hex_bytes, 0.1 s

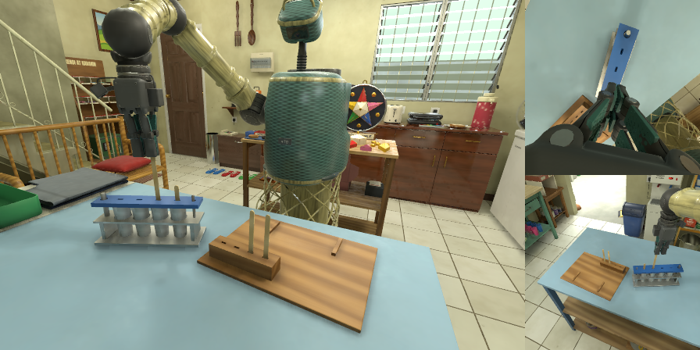R -262 133 557, 1 100 0, 0 0 100, 1. Camera 363, 0 32 95, 100 -1 0

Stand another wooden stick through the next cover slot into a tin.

803800842800800800FFF
